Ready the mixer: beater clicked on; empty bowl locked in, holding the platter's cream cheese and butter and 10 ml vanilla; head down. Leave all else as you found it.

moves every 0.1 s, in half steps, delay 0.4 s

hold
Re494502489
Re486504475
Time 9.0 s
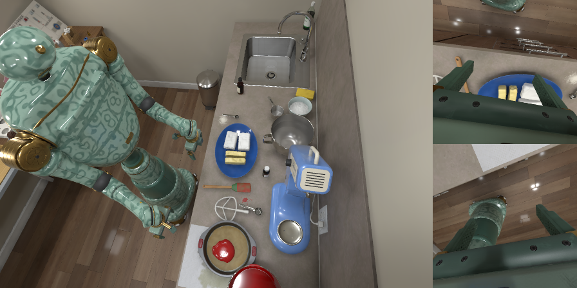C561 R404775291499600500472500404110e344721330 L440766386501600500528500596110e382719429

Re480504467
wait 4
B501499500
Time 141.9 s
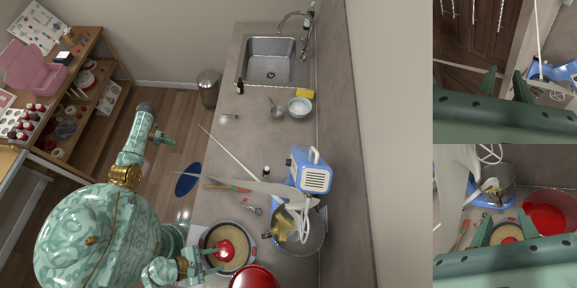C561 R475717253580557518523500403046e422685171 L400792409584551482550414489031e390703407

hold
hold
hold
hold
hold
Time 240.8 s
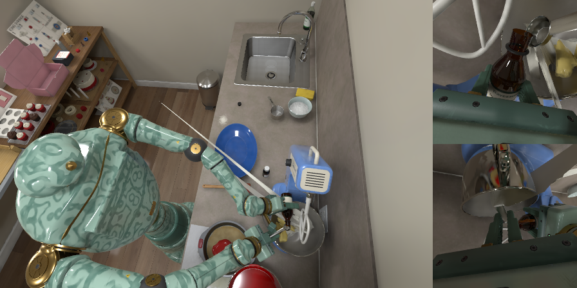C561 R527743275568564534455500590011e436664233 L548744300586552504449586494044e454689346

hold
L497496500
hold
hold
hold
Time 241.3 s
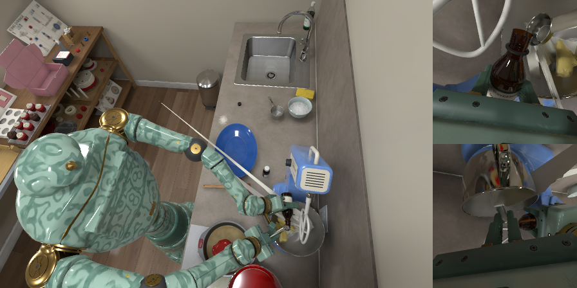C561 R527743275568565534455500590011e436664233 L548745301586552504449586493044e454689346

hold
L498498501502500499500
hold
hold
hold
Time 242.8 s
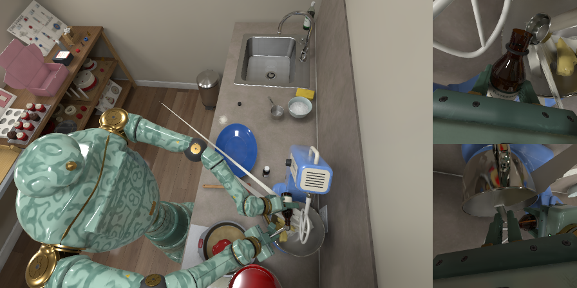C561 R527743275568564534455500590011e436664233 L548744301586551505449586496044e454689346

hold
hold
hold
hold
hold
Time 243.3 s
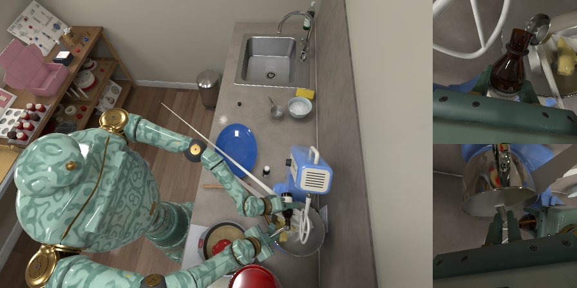C561 R527743275568564534455500590011e436664233 L548744301586551506449586497044e454689346

L498496501
hold
L498498501
hold
hold
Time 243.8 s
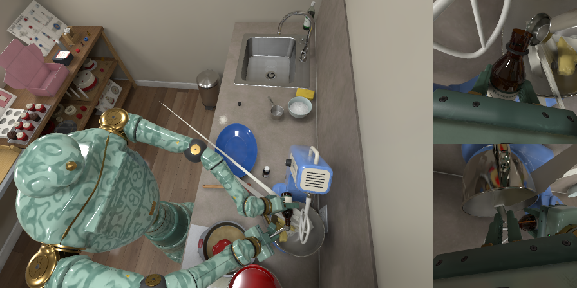C561 R527743275568564534455500590011e436664233 L548744301586551506449586497044e454689346

hold
hold
hold
L497496500502500499500
hold
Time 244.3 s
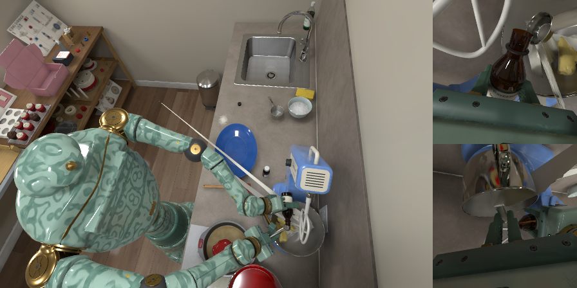C561 R527743275568564534455500590011e436664233 L548744301586551506449586497044e454689346

hold
hold
L498498501
hold
hold
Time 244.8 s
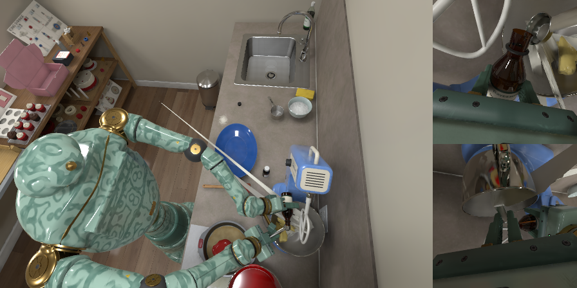C561 R527743275568564534455500590011e436664233 L548744301586550506450586497044e454689346

L498496501503500500500
hold
hold
hold
hold
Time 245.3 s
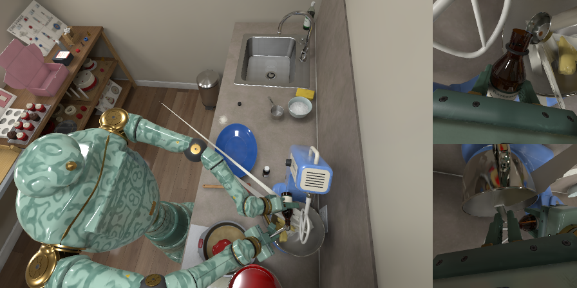C561 R527743275568564534455500590011e436664233 L548744301586551507449586498044e454689346

hold
hold
hold
L499496498502500499500
hold
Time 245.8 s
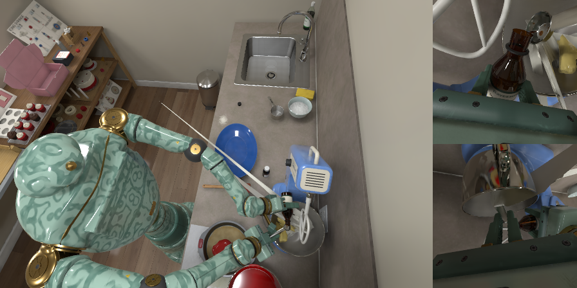C561 R527743275568564534455500590011e436664233 L548744301586551507449586498044e454689346

L498498501
hold
hold
hold
hold
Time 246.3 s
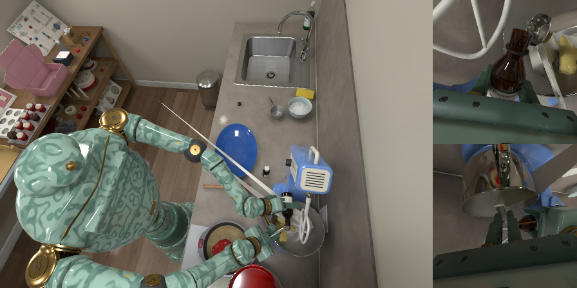C561 R527743275568564534455500590011e436664233 L548743301586550507450586499044e454689345

hold
hold
L497496500
L497496500503500500500
hold
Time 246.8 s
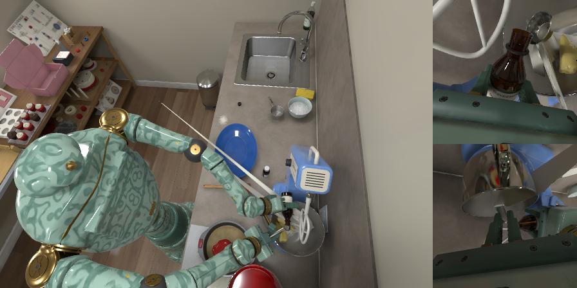C561 R527743275568564534455500590011e436664233 L548743301586550507450586499044e454689346

L500498500500500500500
hold
hold
hold
hold
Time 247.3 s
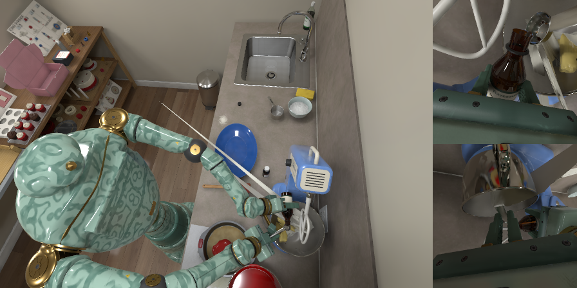C561 R527743275568564534455500590011e436664233 L548743301586550508450586500044e454689345

L497496500
hold
hold
hold
L498498501502500499500
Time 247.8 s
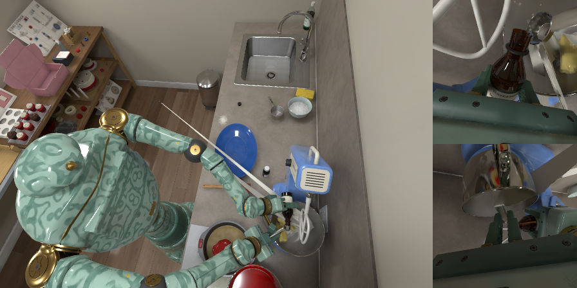C561 R527743275568564534455500590011e436664233 L548743301586550508450586500044e454689345

hold
hold
hold
hold
hold
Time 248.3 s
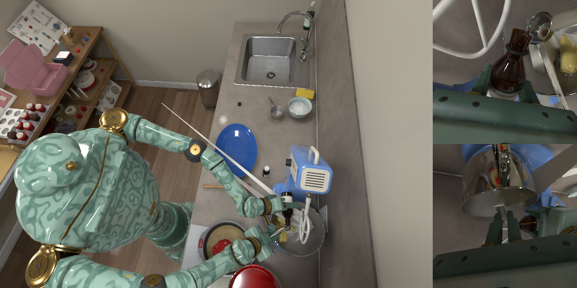C561 R527743275568564534455500590011e436664233 L548743301586550508450587500044e454689345

hold
hold
hold
hold
L497496500503500500500
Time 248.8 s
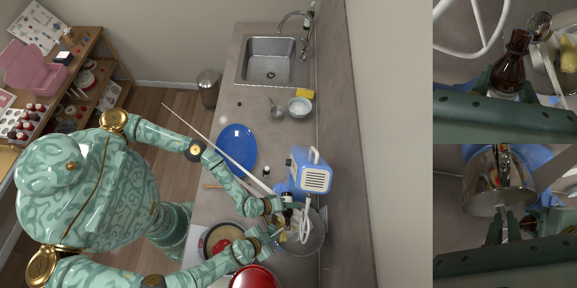C561 R527743275568564534455500590011e436664233 L548743301586550508450587500044e454689345

hold
L500496500500500500500
L500498500
hold
hold
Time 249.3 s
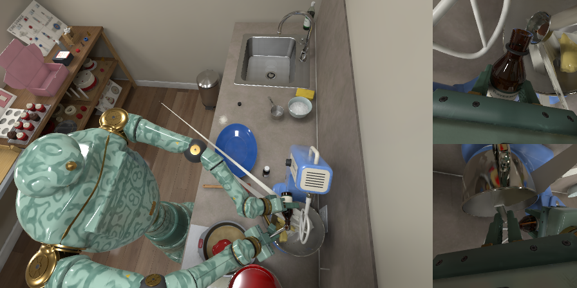C561 R527743275568564534455500590011e436664233 L548743301586550509450586501044e454689345

hold
hold
hold
hold
hold
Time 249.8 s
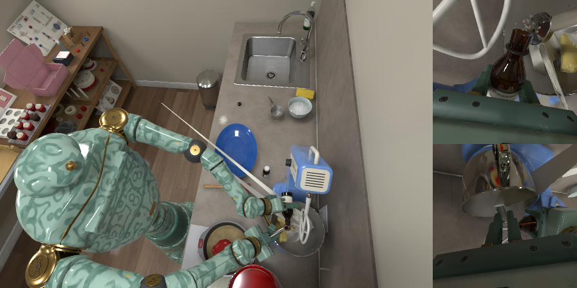C561 R527743275568564534455500590011e436664233 L548743301586550508450586501044e454689345

hold
hold
hold
L498496501
hold
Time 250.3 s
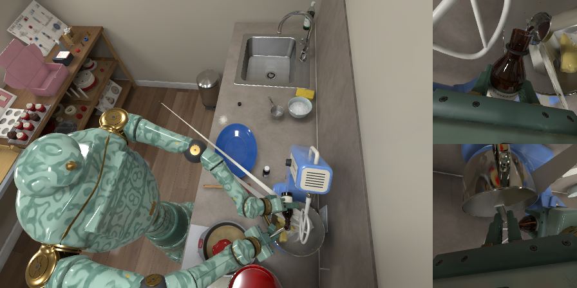C561 R527743275568564534455500590011e436664233 L548743301586550508450586501044e454689345

hold
hold
L497498500502500499500
hold
hold
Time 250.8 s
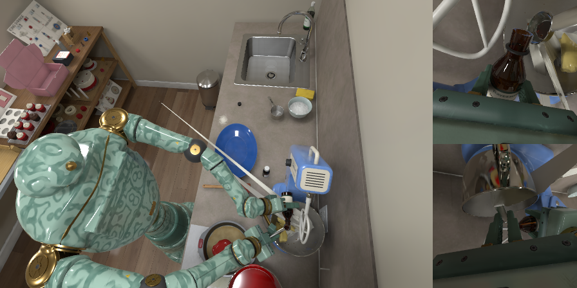C561 R527743275568564534455500590011e436664233 L548743301586550508450586501044e454689345

hold
hold
hold
hold
hold
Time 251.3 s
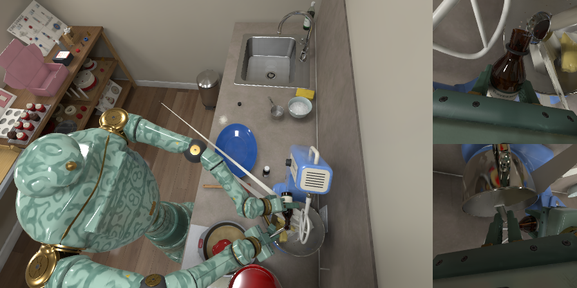C561 R527743275568564534455500590011e436664233 L548743301586549509450587501044e454689345

hold
hold
hold
hold
hold
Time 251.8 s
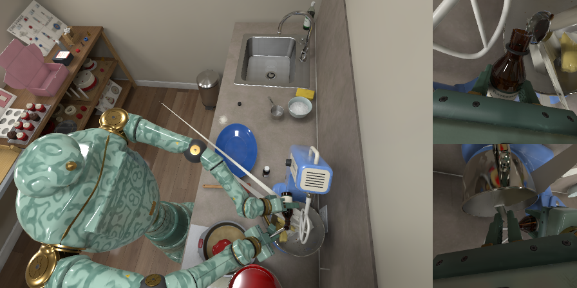C561 R527743275568564534455500590011e436664233 L548743301586550509450587501044e454689345

L498496501501500502500
hold
hold
hold
L500498500502500499500
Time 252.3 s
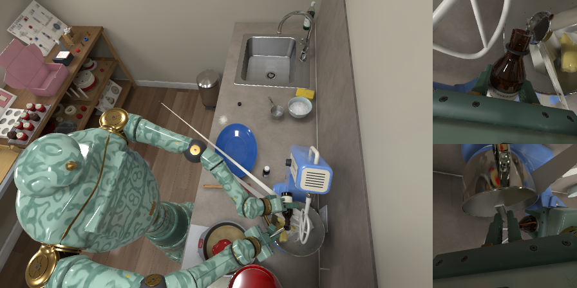C561 R527743275568564534455500590011e436664233 L548743301586550509450586502044e454689345

hold
L497498500
hold
hold
hold
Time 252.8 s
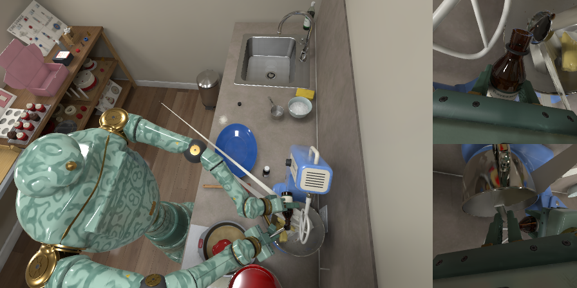C561 R527743275568565534455500590011e436664233 L548742301586550509450587502044e454689345

hold
hold
hold
hold
hold
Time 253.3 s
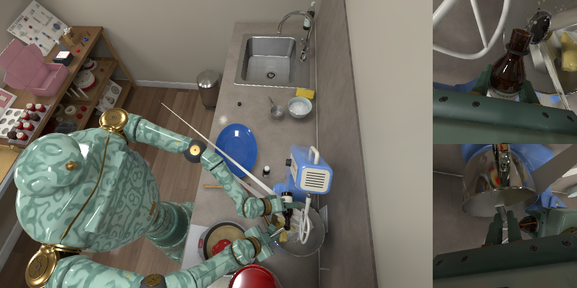C561 R527743275568565534455500590011e436664233 L548742301586550509450587502044e454689345

hold
hold
hold
hold
hold
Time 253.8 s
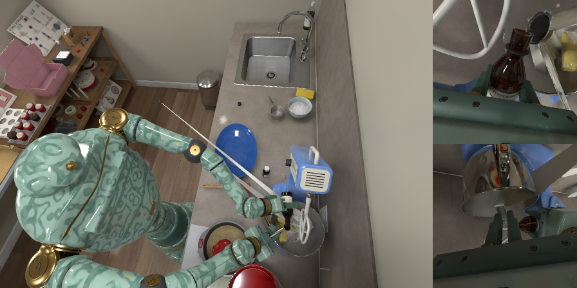C561 R527743275568565534455500590011e436664233 L548742301586550509450587502044e454689345

hold
hold
hold
hold
hold
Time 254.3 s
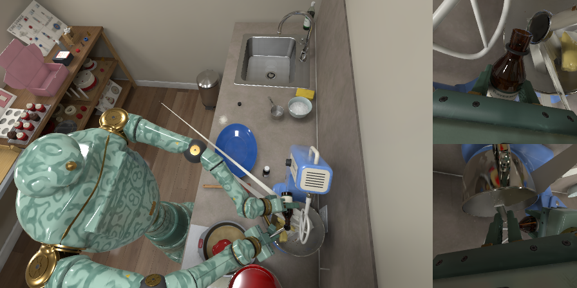C561 R527743275568565534455500590011e436664233 L548742301586550509450587502044e454689345

L498518494467500503500
L495532494438500507500
L481520512436500509500
L467498533449502506500
L459484542455502504500
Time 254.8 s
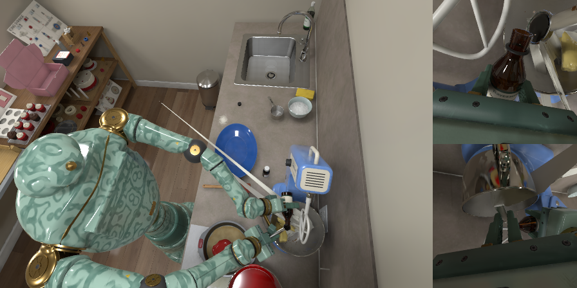C561 R527743275568564534455500590011e436664233 L548744301586551505449586495044e454689346

L457482543458500504500
L459482542459500506500
L461482538461500505500
L474486525474500502500
hold
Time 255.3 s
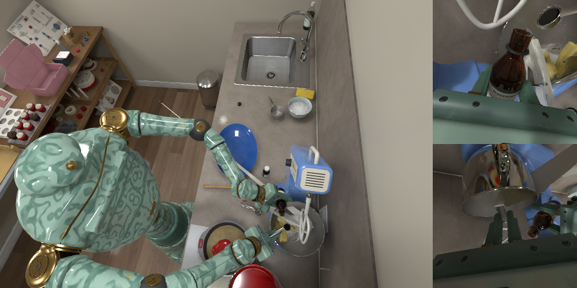C561 R527743275568564534455500589011e436664233 L540744308583552480445572457044e457689374

hold
L499500498
hold
hold
hold
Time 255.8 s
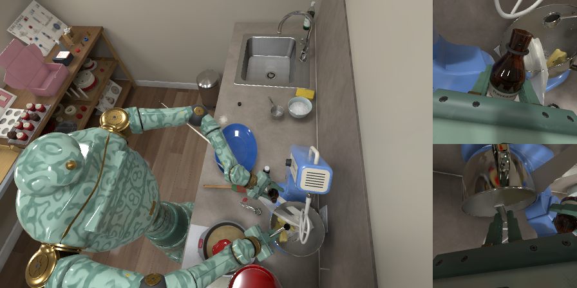C561 R527743275568565534455500590011e436664233 L535742313582549471444561445044e454690387

hold
hold
hold
hold
hold
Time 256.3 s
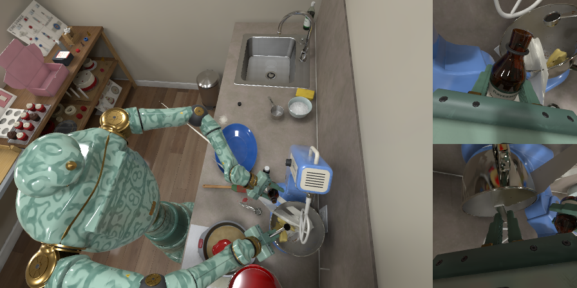C561 R527743275568565534455500590011e436664233 L535742313582549471444561445044e454691387

hold
hold
hold
hold
hold
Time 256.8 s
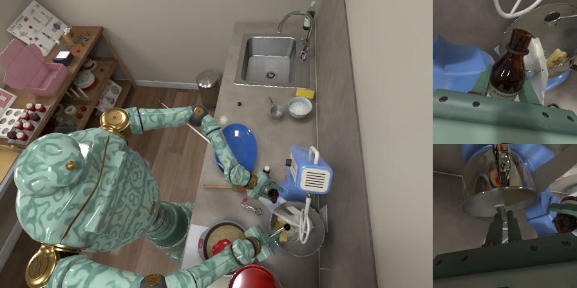C561 R527743275568565534455500590011e436664233 L535742313582549471444561445044e454691387

hold
hold
hold
hold
hold
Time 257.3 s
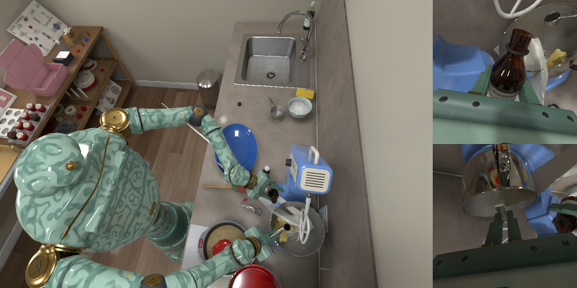C561 R527743275568565534455500590011e436664233 L535742313582549471444561445044e454691387

hold
hold
hold
hold
hold
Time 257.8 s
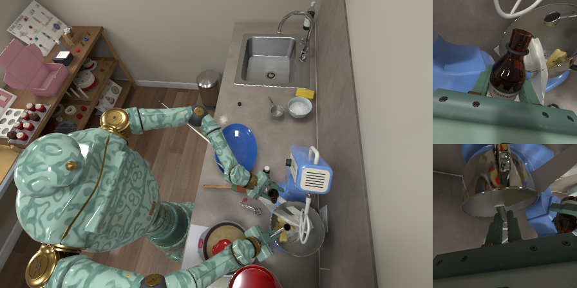C561 R527743275568565534455500590011e436664233 L535742313582549471444561445044e454691387

hold
hold
hold
hold
hold
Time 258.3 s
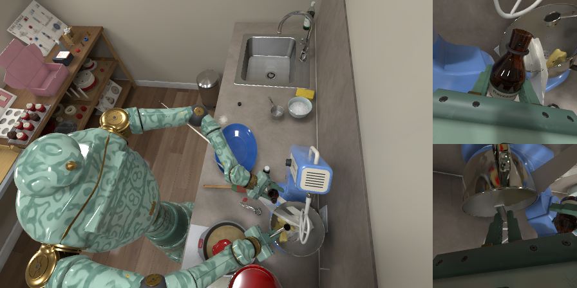C561 R527743275568565534455500590011e436664233 L535742313582549471444561445044e454691387

hold
hold
hold
hold
hold
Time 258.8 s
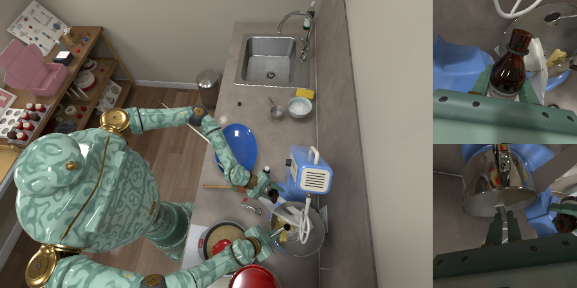C561 R527743275568565534455500590011e436664233 L535742313582549471444561445044e454691387

hold
hold
hold
hold
hold
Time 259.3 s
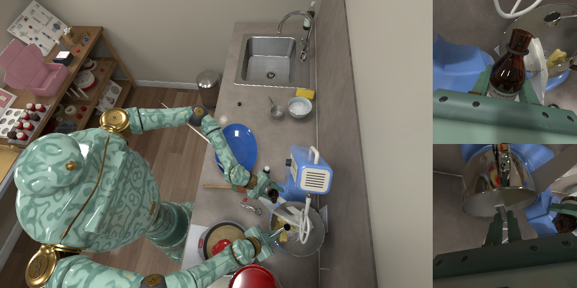C561 R527743275568565534455500590011e436664233 L535742313582549471444561445044e454691387

hold
hold
hold
hold
hold
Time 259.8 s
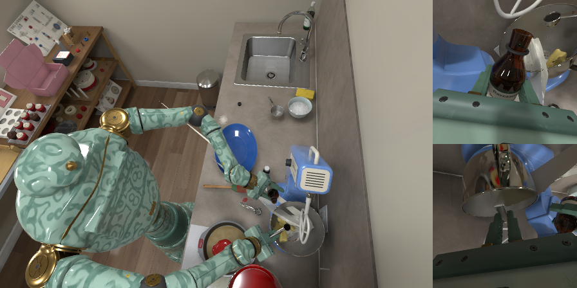C561 R527743275568564534455500590011e436664233 L535742313582549471444561445044e454691387

L510500490513500497500
L520504480526500498500
L524504472533500497500
L524502472533500497500
L523500475532500496500
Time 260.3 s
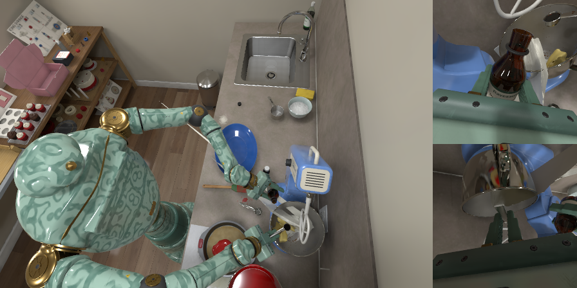C561 R527743275568565534455500590011e436664233 L536742313582550472444563447044e455690385

L523502477532500496500
L522502476532500496500
L522500476532500496500
L519500478530500497500
L514498482528500497500
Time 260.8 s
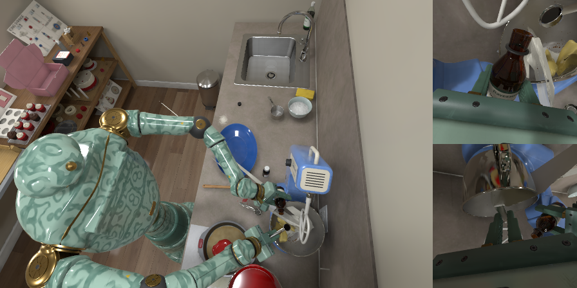C561 R527743275568565534455500590011e436664233 L543744306584553488446578468044e458688367

L507496490520500497500
L503494498516500498500
L500492503513500497500
L498492501513500497500
L498492501513498497500
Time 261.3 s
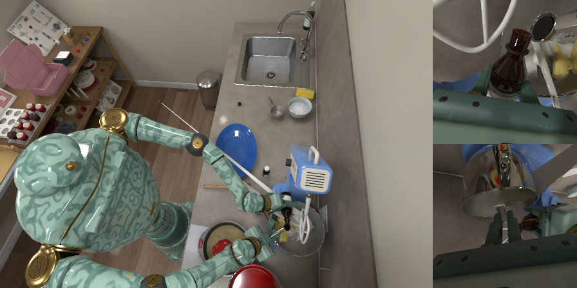C561 R527743275568565534455500590011e436664233 L548744301585552501448585489044e455688349

L498494501512498499500
L498496501507500500500
hold
hold
hold
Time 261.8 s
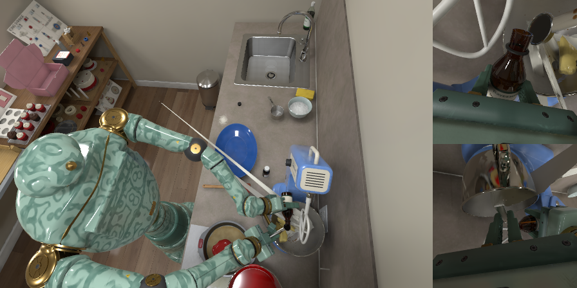C561 R527743275568565534455500590011e436664233 L548743301586550508450586499044e454689345

hold
hold
L498496501502500499500
hold
hold
